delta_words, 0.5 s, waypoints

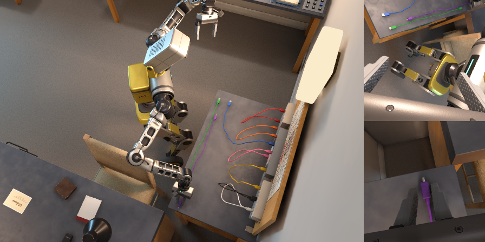R -150 1793 338, -22 82 -52, -92 -1 38, 23. L 24 1358 1158, -12 82 -56, -77 -43 -47, 110. Base. Camera 1823, -7 90 43, 100 8 0

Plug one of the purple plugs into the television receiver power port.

R down 12 tipnear 2 tipleft 1 close 23 L right 0 B500500500
